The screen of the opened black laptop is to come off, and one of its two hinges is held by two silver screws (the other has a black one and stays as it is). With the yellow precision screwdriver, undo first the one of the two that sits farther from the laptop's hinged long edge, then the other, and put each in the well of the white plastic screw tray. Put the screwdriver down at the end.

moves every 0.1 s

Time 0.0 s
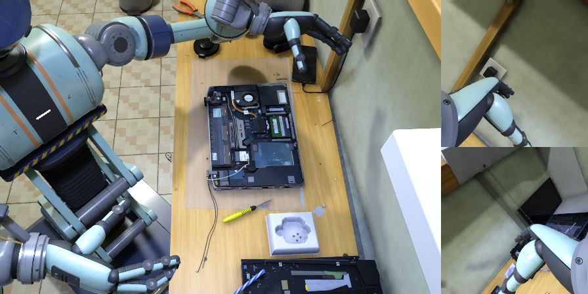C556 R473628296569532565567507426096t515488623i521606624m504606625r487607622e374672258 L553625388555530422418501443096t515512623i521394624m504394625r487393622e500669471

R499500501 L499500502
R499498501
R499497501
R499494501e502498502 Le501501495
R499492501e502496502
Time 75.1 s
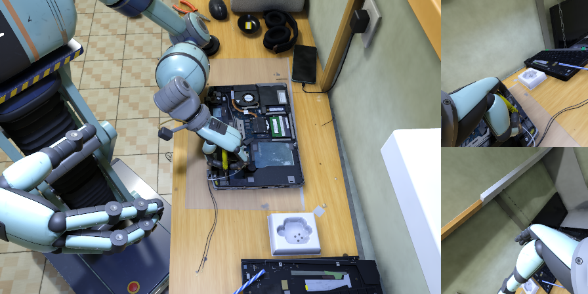C556 R473579295569531565567507426096t515488623i521606624m504606625r487607622e372623258 L505685357508598480404512523006t518468607i518438608m506456574r490460566e477662455

L503500501500534500500
L503499501500536500500e528458525
L503500500500536501500
L503499499500535501500
L502499499499534500500
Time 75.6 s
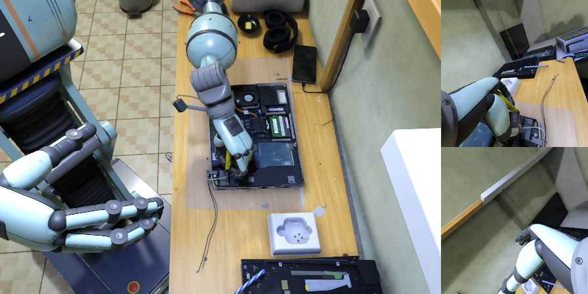C556 R473579296569532565567507426096t515488623i521606624m504606625r487607622e372623258 L506685356493598481438511578006t518468607i518438608m506456574r490460566e490639470

L502499499499534500500e524470493
L503499499499532501500
L503498499499529501500
L501498498499528500500
L500498497500530500500
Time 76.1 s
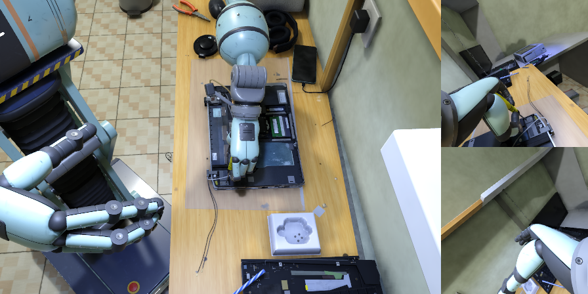C556 R473579296569532565567507426096t515488623i521606624m504606625r487607622e372623258 L508685355483598487492512599006t518468607i518438608m506456574r490460566e499628467

L499498497500531500500
L499498496499533500500
L498498496499535500500
L498498496499535500500
L498499497500532500500
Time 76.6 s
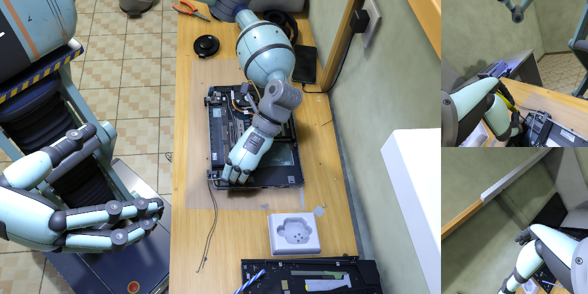C556 R473579296569532565567507426096t515488623i521606624m504606625r487607622e372623258 L507685353478598499552513585006t518468607i518438608m506456574r490460566e504635450

L498499499500519500500
hold
hold
R498498503
hold
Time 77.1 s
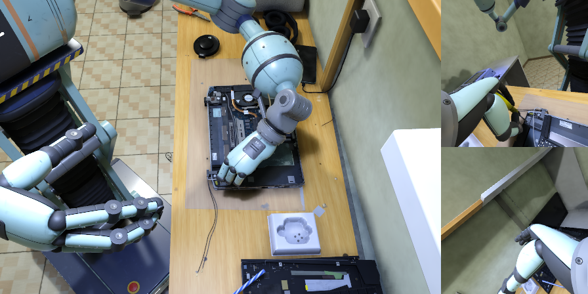C556 R473579296569532565567507426096t515488623i521606624m504606625r487607622e372623258 L507685353478598502565513575006t518468607i518438608m506456574r490460566e505636444

hold
L499500501
L499500501
hold
hold
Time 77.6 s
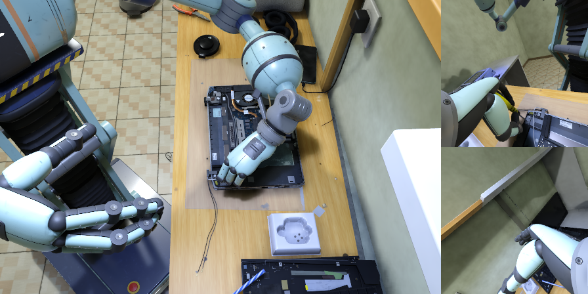C556 R473579296569532565567507426096t515488623i521606624m504606625r487607622e372623258 L507685353478598502565513575006t518468607i518438608m506456574r490460566e505636444

hold
L499500501
hold
L499501501
hold
L499501501
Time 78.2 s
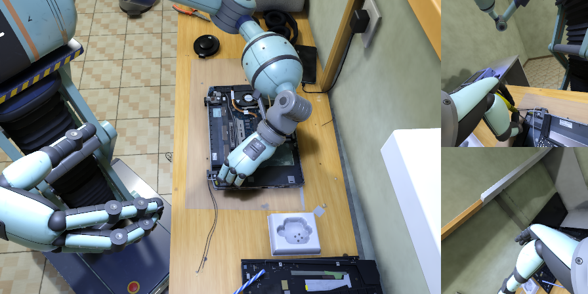C556 R473579296569532565567507426096t515488623i521606624m504606625r487607622e372623258 L507686353478598502565513575006t518468607i518438608m506456574r490460566e505636444

Lt500496500i500504500
Lt500495500i501505500
Li501505500
Lt500502500i501505500
Lt500502499i500505500
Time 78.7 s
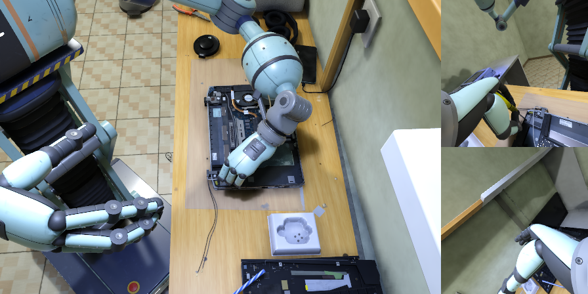C556 R473579296569532565567507426096t515488623i521606624m504606625r487607622e372623258 L507686353478598503565513575001t518466607i519443608m506456574r490460566e505636444

L498500501t500501499i500501499
Lt500497498i500501498m500500499r500500499
L499501501t501494497i501502497m500500497r500500497
Lt501493497i501504498
Lm500500497r500500497
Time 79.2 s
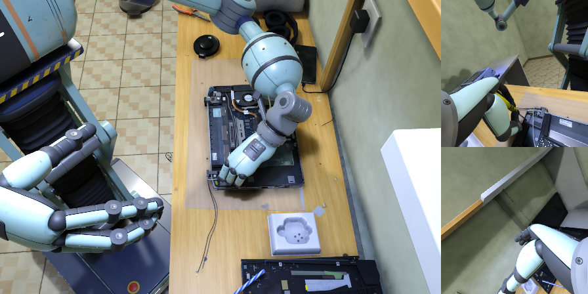C556 R473579296569532565567507426096t515488623i521606624m504606625r487607622e372623258 L507686353478598502565513575001t518466606i519444607m506456571r490460563e505637444

L498501501i500505498m500500497r500500497
Lm500500497
Lm500500497r500500497
Lm500500497r500500497
L496501501500500496500
L492501502499501490500m500500497r500499498
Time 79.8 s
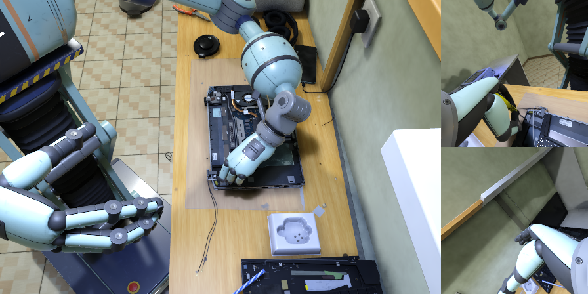C556 R473579296569532565567507426096t515488623i521606624m504606625r487607622e372623258 L507686353479598503565512575000t518466606i519444607m506456567r490460559e505636445

L489501502499501486500
L489501503499500486500
L491502503498500490500t500495498m500499498r500499499
hold
L498502501500500499500
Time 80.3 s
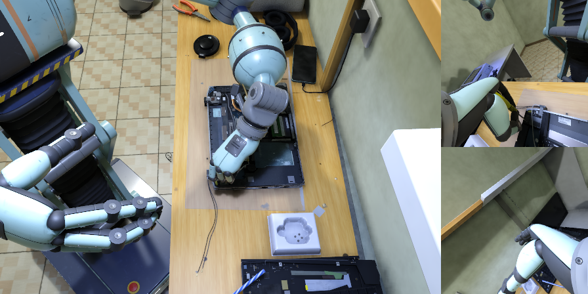C556 R473579296569532565567507426096t515488623i521606624m504606625r487607622e372623258 L504686353500600500567500574001t518466606i519444607m506455564r490458557e504634450

Lr500499499
hold
Lt501488494i502511494m500500501r500499500
L498501501t502480488i504518488r500500501
Lt503476485i504521484
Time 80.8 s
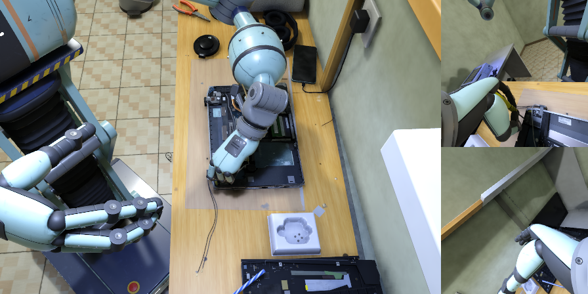C556 R473579296569532565567507426096t515488623i521606624m504606625r487607622e372623258 L504686353501600500567499574001t518466606i521445607m506455564r490457556e504634449

Lt503475484i503521484m500500499
L499501501i504522483r500500499
hold
hold
L500501501499496500500
L500501501499490500500
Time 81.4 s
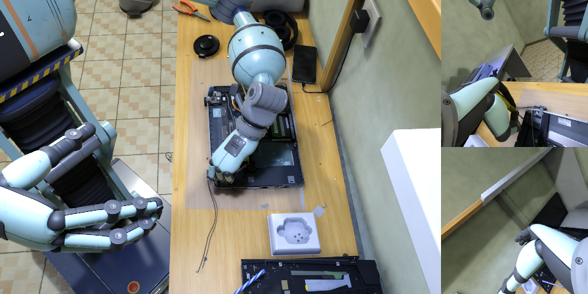C556 R473579296569532565567507426096t515488623i521606624m504606625r487607622e372623258 L504686353500600501566499575001t517466607i519445608m506455564r490457556e504634450

L500501500500487500500
L501501500500486500500
L501501500499489500500
hold
hold
